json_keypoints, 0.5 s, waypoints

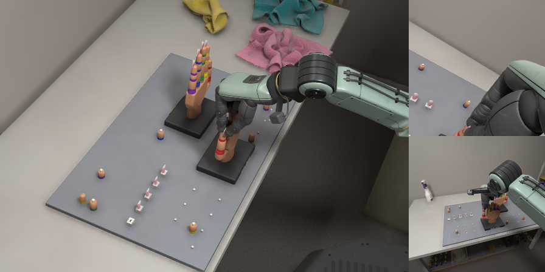R 532 38 168, 16 -4 -99, 89 -43 16, 0, tips 19 43 149, 23 61 150, 8 54 76, -13 52 68. Base. Camera 523 1120 1154, 3 -73 -69, -98 -14 10
{"arm": {"points": [512.7, 42.2, 286.7, 523.0, 42.3, 166.7, 540.8, 33.7, 169.9], "thumb": [19.0, 43.3, 149.0], "index": [23.2, 61.0, 150.0], "middle": [7.7, 53.7, 75.9], "ring": [-13.4, 51.8, 67.7]}, "base": [0.0, 0.0, 0.000]}

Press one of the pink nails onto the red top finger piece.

{"arm": {"points": [512.2, 41.9, 283.7, 518.2, 43.6, 163.0, 543.7, 31.4, 167.5], "thumb": [19.2, 33.5, 148.3], "index": [21.1, 75.5, 150.5], "middle": [7.7, 52.7, 81.9], "ring": [-13.4, 49.8, 72.7]}, "base": [-0.2, 0.0, 0.000]}
